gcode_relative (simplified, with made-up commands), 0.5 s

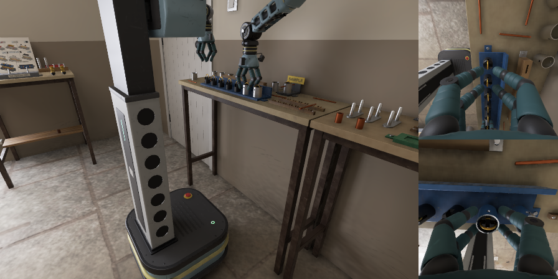R 385 -50 865, 0 0 -100, 4 -100 0, 33, tips 19 -25 131, 19 25 131, -19 25 131, -19 -25 131. L 387 275 960, 0 -1 -100, 100 -1 0, 13, tips 19 15 131, 19 -15 131, -19 -15 131, -19 16 131. Base. Camera -314 -755 1063, 51 74 -43, 82 -57 -1

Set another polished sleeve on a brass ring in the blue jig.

T1 G91 G1 X1.4 Y0.2 Z25.5 A0.1 B-0.2 C0.0 S33.4
